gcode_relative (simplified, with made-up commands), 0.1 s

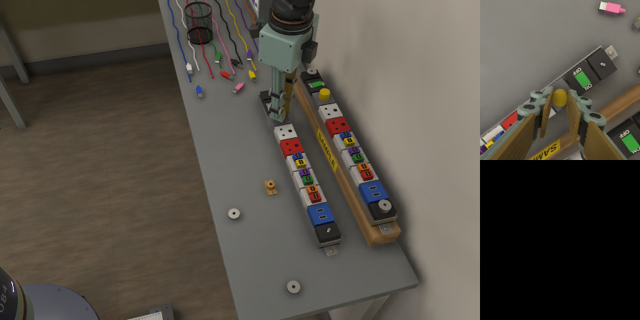R 825 246 69, 1 -1 -100, 71 70 0, 23. Base. Camera 532 -459 817, 16 60 -78, 97 -25 1

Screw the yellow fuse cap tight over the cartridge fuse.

G91 G1 X0.0 Y0.0 Z0.0 A0.2 B-0.1 C-8.6 S14.0
